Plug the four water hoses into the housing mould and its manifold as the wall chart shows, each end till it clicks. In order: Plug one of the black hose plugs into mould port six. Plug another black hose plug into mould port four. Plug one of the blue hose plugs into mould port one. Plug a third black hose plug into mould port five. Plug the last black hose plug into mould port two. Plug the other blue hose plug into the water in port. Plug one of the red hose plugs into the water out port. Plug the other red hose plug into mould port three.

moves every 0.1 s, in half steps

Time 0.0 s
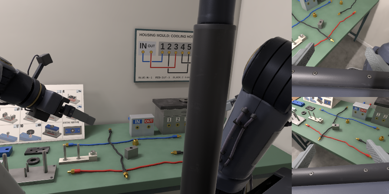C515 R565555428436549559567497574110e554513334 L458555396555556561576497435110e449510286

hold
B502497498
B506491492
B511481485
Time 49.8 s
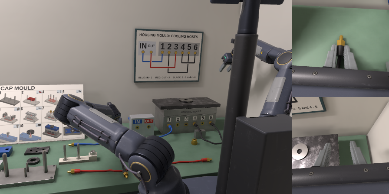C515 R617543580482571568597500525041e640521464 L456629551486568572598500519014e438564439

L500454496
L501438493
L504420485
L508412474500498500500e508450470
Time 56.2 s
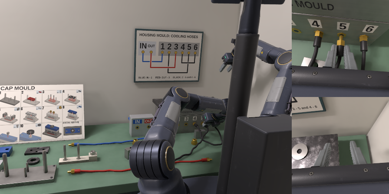C515 R617543580482571568597500525041e640521464 L591619555481568570596500526014e535563477

L496498506
L496498506
L495498509
L494496510
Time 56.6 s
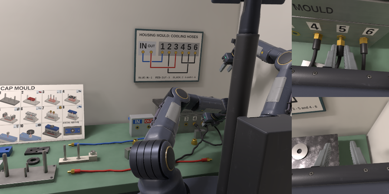C515 R617543580482571568597500525041e640521464 L591620556481569570596500526014e535563477

L494496512
L493496514
L493496512
L492496515
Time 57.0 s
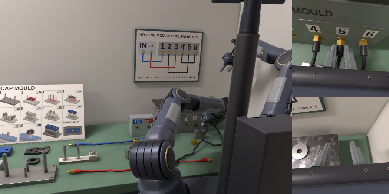C515 R617543580482571568597500525041e640521465 L591620558481569569596500526014e536564477

L492496519
L491496522
L491496522
hold
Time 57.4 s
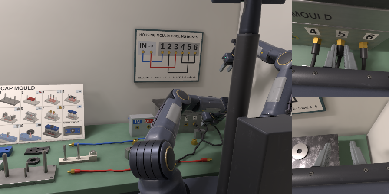C515 R617543580482571568597500525041e640521465 L590620559481570569596501526014e536565477

L493496512
L493496508
L494496505
L496496500
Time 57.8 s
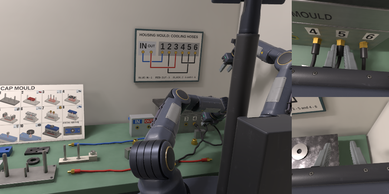C515 R617543580482571568597500525041e640521465 L590620559481570569597500526014e536565477

L496496497
L497496493
L498496492
hold
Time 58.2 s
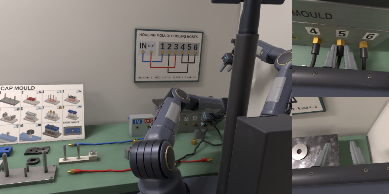C515 R617543580482571568597500525041e640521464 L590620559481569570597500526014e535564477

L498496492
hold
L498498496500500500500
hold
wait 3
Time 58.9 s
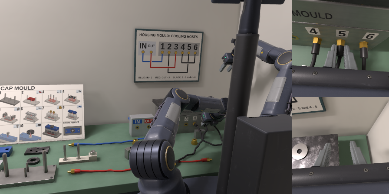C515 R617543580482571568597500525041e640521464 L590620559481569570597500526014e535564477

L498498496
hold
hold
hold
L498498496500500500516
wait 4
